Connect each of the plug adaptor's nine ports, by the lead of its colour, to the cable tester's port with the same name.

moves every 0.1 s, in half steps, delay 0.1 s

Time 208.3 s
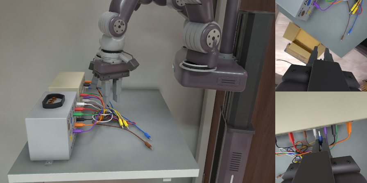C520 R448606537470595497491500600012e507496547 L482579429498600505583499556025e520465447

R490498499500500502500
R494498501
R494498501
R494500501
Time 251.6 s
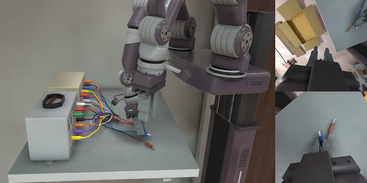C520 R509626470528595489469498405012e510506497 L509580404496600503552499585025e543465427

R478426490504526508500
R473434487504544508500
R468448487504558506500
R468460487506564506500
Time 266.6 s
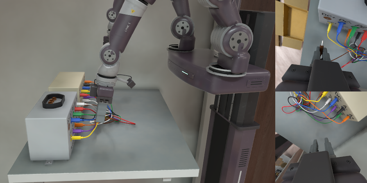C520 R472579553498600496413500550025e513464550 L469603441483598497485500599012e518487447

L446516484497506522500
L463514490497500514500
L480512495499500508500
L492506499
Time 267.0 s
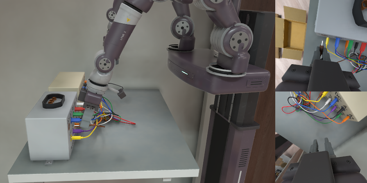C520 R472579553498600496413500550025e513464550 L458606438470595497491501600012e515493445

hold
hold
L503498499
hold
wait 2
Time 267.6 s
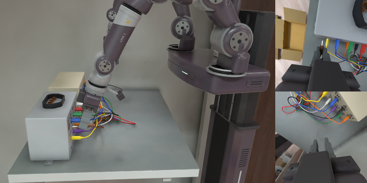C520 R472579553498600496413500550025e513464550 L457607438469595497491500600012e514494445

L497500501500498500500
L492500504502498501500
L490500503
L489500501
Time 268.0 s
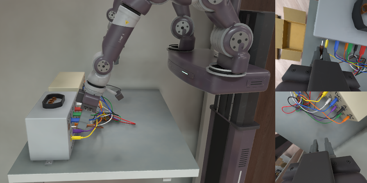C520 R472579553498600496413500549025e513464550 L456608438469595497490500600012e513495445

L492500499
L492498497500500500500
L492498497
L492498497
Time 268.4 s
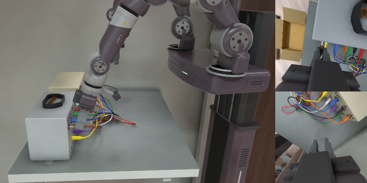C520 R472579553498600496413500549025e513464550 L454608438470595497490500600012e512496445

L488500498
L488502498
hold
hold
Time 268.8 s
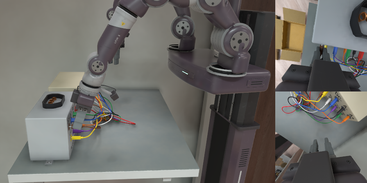C520 R472579553498600496413500549025e513464550 L452608438469595497490500600012e512497445

hold
L496498499
L490496499
L486496497499500502500
L482496498
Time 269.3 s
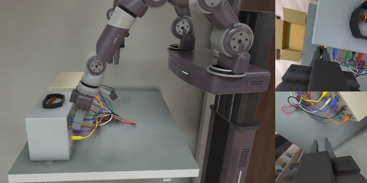C520 R473579553498600496413500549025e513464550 L452608438470595497490500600012e511497445

L478496497500500506500
L476494496
L476494496
L472494497
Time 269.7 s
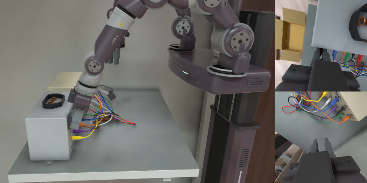C520 R473579553498600496413500549025e513464550 L450608438470595498490499600012e510498445

L470494496
hold
hold
L465492497499500510500
L461492495498500512500
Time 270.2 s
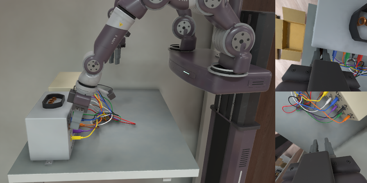C520 R473579553498600496413500549025e513464550 L450608438471596498490500600012e510499445

hold
hold
hold
hold
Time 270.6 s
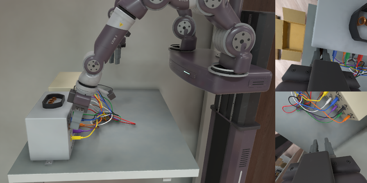C520 R474579553497600496413500549025e513464550 L450608438471596497491500600012e510499445

L480494497500500506500
L498498499500500500510
L502498501500500500508
L508502501
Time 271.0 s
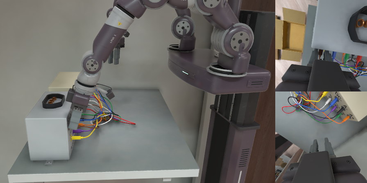C520 R472579553498600496413500550025e513464550 L449608438472596498491500600020e510498445

hold
L509494499
L513486500501498504500
L516478501499498508487
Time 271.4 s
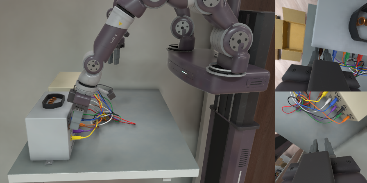C520 R473579553498600496413500550025e513464550 L451607438470595498490499600020e512496445

L518468504499498510500
L518468508498500512500
L519474519497500520500
Re498500499 L516486527498500525500e538494519
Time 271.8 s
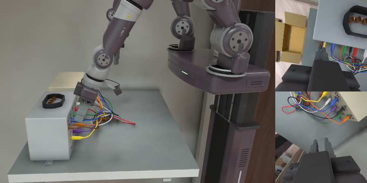C520 R472579553498600496413500549025e513464550 L454600440460591496490500599004e517489447

Re496500499 L514504528498500525500e534516518
Re496500499 L509520522499500523500e516528516
Re496500499 L506536515499500515500e495534509
Re496500499 L501548504e482540502
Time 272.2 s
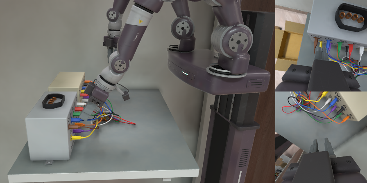C520 R472579554498600496413500550025e513464550 L456604445446584495490500599004e521494450

Re496500499 L496552499e477544499
Re496500499 L495550496e480544497
L495542496
L495532496500500500515
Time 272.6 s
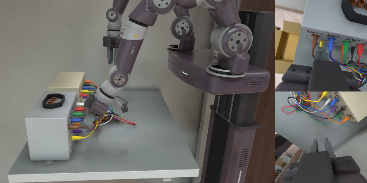C520 R472579553498600496413500549025e512464550 L455615444446584495490499599004e517504449

L499516497
hold
L503500499
hold
hold
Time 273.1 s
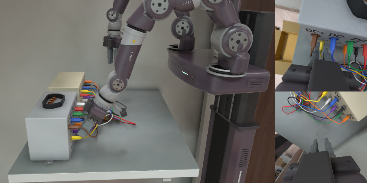C520 R472579553498600496413500550025e512464550 L454617444446584495490500599018e516506449

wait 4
L498508499
L496514499
L494518500
L492518499
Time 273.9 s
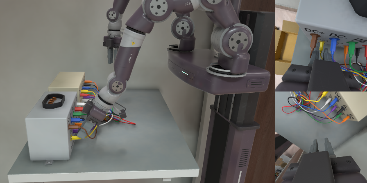C520 R472579553498600496413500550025e512464550 L453620444446584495490500599018e514508449

L494520500
L494518498
L498510499
hold
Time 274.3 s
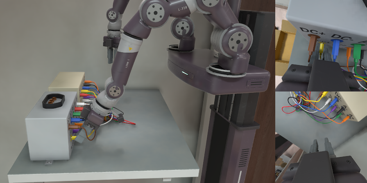C520 R472579553498600496413500550025e512464550 L452624444446584495490499599019e513511449

hold
hold
hold
L501500498499500502481
hold
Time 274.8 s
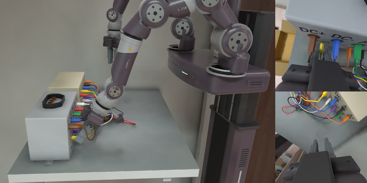C520 R472579553498600496413500550025e512464550 L452624444446584495490500599011e513512449

hold
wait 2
L506498500
L513498500
L519498500
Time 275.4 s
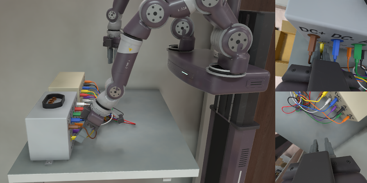C520 R472579553498600496413500550025e512464550 L452624444445584495490500599010e513512449

L525498502
L525498502
L519498500
L517500499500502500500
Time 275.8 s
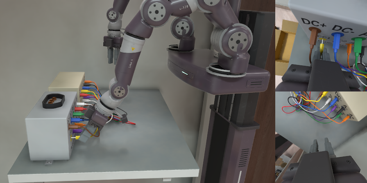C520 R473579554498600496413500550025e512464550 L456623445446584495490500599010e514510450

L515502499
L515500501
L516498501
L518498502
